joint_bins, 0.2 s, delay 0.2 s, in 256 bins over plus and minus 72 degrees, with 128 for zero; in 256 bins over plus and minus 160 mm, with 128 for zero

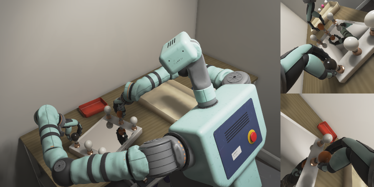R joints 101 37 -74 99 78 -107 125, 614 -1 93, -1 -1 -100, 99 -10 -1, 29, tips 13 19 104, 18 61 105, 4 60 105. L joints 76 60 -38 74 131 -94 -33, 651 240 95, -1 1 -100, -9 100 1, 29, tips 11 -18 104, 18 -60 105, 4 -60 105. Torso joints 52. Base. Camera -232 676 995, 58 -56 -59, -71 -70 -4

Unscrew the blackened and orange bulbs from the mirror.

124 133 133 122 142 156 62 45 128 128 128 128 128 128 128 128 128 128 135 121 147 90 140 191 43 128 128 128 128 128 128 128 129 128 128 128 128 128
